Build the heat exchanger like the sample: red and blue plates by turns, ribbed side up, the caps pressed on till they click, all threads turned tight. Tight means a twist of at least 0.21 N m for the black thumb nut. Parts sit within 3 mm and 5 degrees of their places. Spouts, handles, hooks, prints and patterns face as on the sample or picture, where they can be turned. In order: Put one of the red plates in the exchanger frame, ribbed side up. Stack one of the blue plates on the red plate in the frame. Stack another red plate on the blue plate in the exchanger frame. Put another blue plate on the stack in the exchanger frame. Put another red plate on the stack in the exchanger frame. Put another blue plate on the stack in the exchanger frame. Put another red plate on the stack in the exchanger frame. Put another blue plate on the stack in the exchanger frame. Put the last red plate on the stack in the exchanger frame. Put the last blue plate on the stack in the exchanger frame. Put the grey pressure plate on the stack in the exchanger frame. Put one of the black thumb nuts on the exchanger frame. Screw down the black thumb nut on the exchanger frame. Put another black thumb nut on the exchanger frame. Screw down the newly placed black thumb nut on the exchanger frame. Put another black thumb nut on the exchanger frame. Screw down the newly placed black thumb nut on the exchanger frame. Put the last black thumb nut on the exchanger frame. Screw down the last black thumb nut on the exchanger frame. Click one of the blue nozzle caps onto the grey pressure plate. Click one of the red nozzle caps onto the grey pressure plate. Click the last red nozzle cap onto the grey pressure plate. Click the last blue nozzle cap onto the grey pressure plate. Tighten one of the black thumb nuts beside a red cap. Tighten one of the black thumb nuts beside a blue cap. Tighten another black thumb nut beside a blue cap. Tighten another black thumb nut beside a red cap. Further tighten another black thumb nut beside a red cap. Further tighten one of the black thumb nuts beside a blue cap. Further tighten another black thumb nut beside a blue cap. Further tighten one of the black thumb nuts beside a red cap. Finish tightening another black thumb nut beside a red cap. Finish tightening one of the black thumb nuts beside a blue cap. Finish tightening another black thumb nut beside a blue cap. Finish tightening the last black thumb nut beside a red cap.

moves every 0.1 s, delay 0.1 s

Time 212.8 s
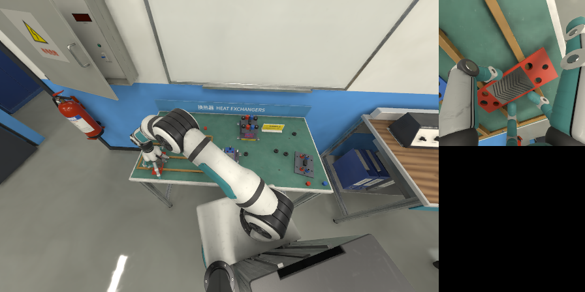C555 R405701361501600500400501495061t500461640i612463629m522531640r478531640l389464631e472576317

hold
Rt500504499m499498500r501498500l498499498
Rt500510496i499501502m496494497r504494497l500499500
Rt500515493i496501503m493490495r507490495l503501503
Rt500514494i494502505l506502505
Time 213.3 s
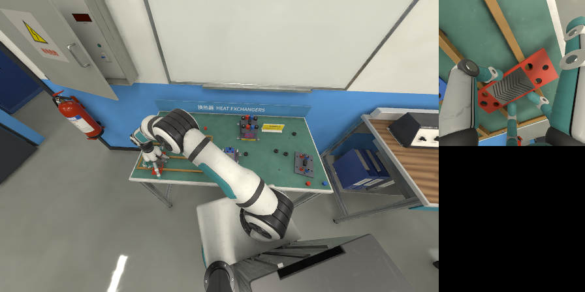C555 R405701361501600500400501495058t500463639i613463629m521530640r479530639l390464632e472576317

Rt500507498i494502505m497494498r503494498l506502505
Rt500507497i494502505m498494498r502494498
Rt500508497i494502504m498493498r502493498l504501503
Rt500509496i494502504m497493497r503492497
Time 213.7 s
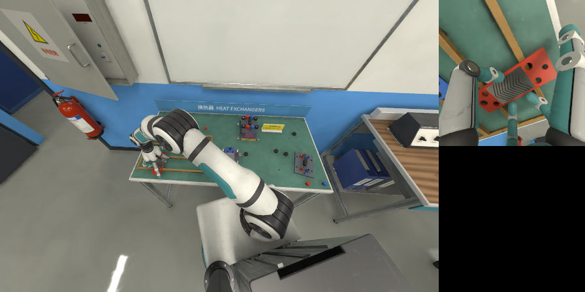C555 R405701361501600500400501495054t500465638i605466635m519530639r481529639l395466636e472576317

R502500499t500510496i494502504m497492497l503501502
hold
R501499499t500512493i495502503m496490495r504490495l503501502
R501498499t500513493i495502503l504501503
